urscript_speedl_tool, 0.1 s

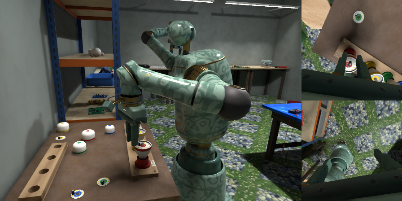R 202 75 1552, 0 100 -1, 65 1 76, 110. L -56 290 556, 1 100 0, -53 0 85, 24. Base. Camera 411, 0 27 96, 100 -2 0

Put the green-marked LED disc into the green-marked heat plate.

speedl(in_tool([0.000, 0.000, 0.000, 0.00, 0.00, 0.00]), a=5) # right
rq_move(0) # right
speedl(in_tool([0.090, -0.006, 0.034, 0.00, -0.03, -0.68]), a=5) # left
rq_move(198) # left
set_base([0.000, 0.000, 0.00])
